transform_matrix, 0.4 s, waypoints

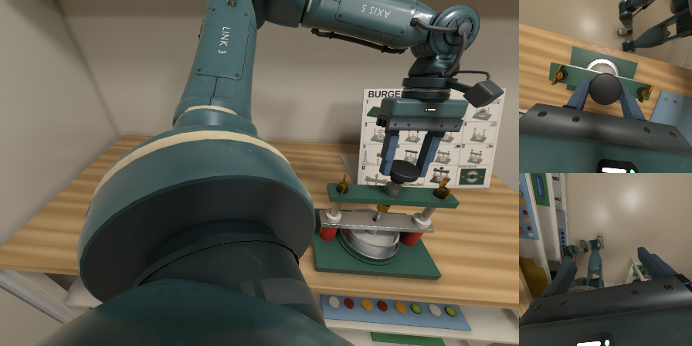R 307 -281 263, 0 0 -100, 0 -100 0, 110. L 399 300 236, -11 -27 -96, -93 36 0, 52. Base. Head 72 39. Camera 55 81 483, 23 74 -64, 95 -30 0
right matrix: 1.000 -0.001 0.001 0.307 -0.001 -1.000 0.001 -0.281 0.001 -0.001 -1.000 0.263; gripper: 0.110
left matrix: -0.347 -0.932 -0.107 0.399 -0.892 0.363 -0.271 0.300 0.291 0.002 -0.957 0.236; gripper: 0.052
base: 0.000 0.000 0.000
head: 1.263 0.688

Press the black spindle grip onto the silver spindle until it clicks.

left matrix: -0.346 -0.932 -0.107 0.398 -0.892 0.363 -0.271 0.300 0.291 0.002 -0.957 0.224; gripper: 0.042
